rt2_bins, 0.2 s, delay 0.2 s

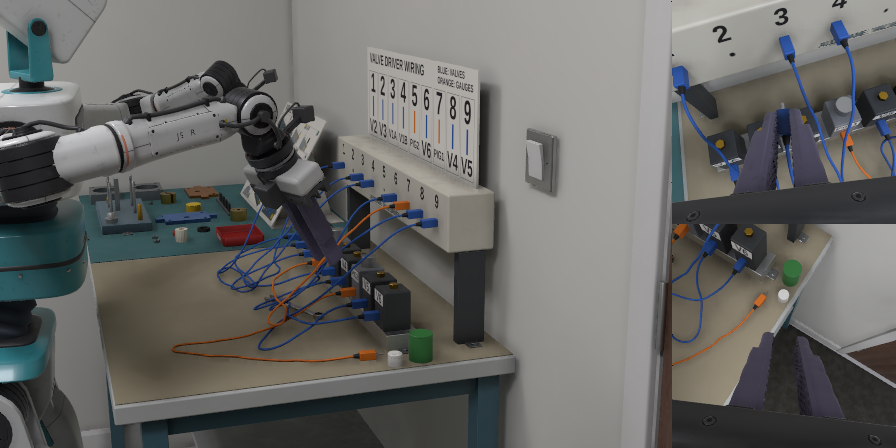R 512 -372 220, 44 24 -86, 49 -87 0, 23. L 578 251 223, 66 -5 -75, -7 -100 1, 13. Base. Camera 264 -1794 626, 18 95 -24, 98 -19 -2

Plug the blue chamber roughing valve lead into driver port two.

0 128 128 128 128 128 128 209 152 137 124 129 129 134 255 128 128 128
